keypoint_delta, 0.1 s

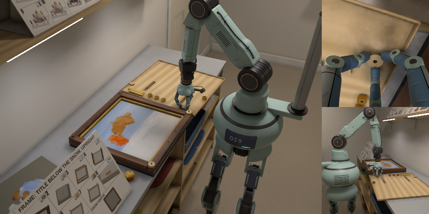R 142 1089 1521, 0 100 0, -70 0 -71, 23, tips 0 -19 146, 17 10 146, -17 10 146. Base. Camera 1110, 1 59 81, 100 -1 0

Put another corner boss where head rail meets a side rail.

R499473500489500489510500510t500506498i490495495m510495495
